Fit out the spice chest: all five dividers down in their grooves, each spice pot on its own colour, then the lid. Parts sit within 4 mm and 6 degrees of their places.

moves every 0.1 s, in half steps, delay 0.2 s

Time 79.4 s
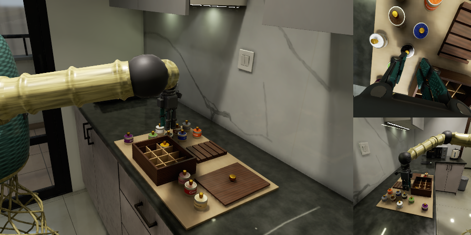C523 R493634549499600499553499415036e482546433

R502504501503500500500e503512497
hold
hold
R499514502501500498492
R499528502
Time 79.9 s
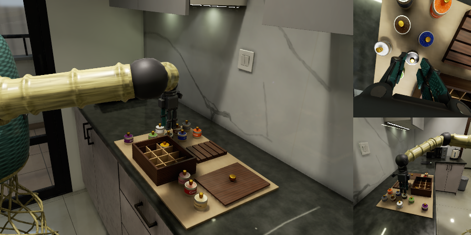C523 R494636553500600500553500415036e482549437

R500534500
R500530500
R498522499
R500512500
R500504500
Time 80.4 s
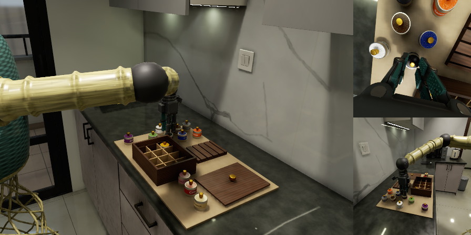C523 R494643553500600501553501415028e482552437

hold
R500500500500500500472
hold
hold
hold
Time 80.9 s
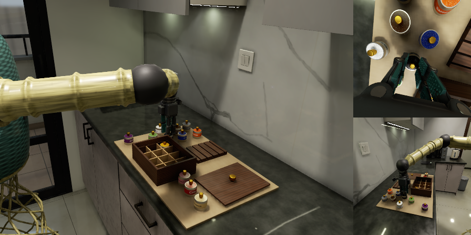C523 R494644553500600501553501415028e482553438

R499496502
R497478500
R498456499
R500430497
R497412495
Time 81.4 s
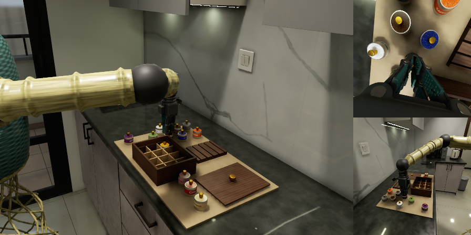C523 R493643553500600501553501415008e482552437

R490414475
R479434451497500500500
R473462427
R468486415
R465500409
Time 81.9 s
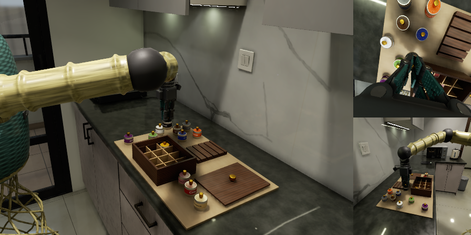C523 R491623548501600500553500415008e481540430

R465500409
R466502413
R470508424
R481512449
R491514474
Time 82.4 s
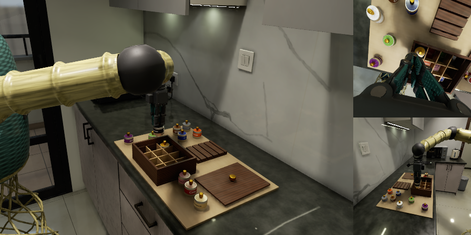C523 R482621524501600500553500415008e481536407

R497510492
hold
hold
hold
hold
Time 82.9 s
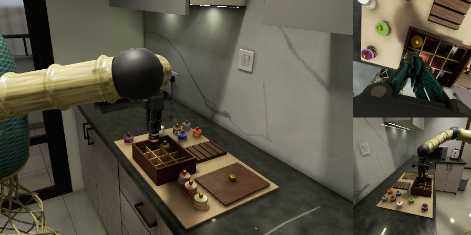C523 R479624517500600500553500415008e480536400

R498518499e503516503
R498536499e506526502
R498548499
R500552500
R499556502
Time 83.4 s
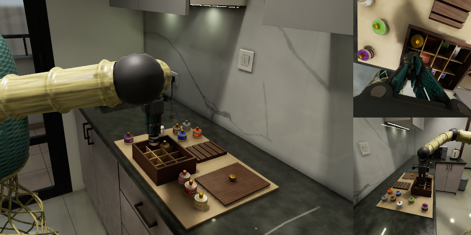C523 R479629517500600500553500415008e481539400

R499554502
R500540500500500500500
R500524500
hold
R497502500
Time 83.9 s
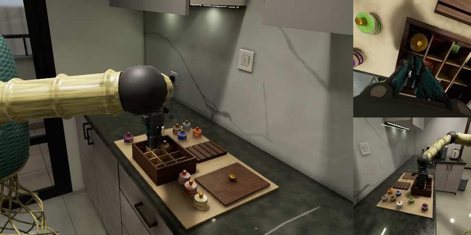C523 R479642517500600500553500415008e482546402

hold
hold
R500500500
hold
hold
hold
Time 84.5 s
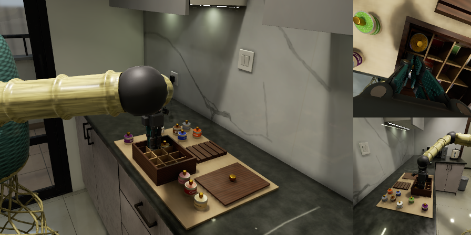C523 R479642517500600500553500415008e482546402

R499500502500500500510
hold
hold
hold
R500492500
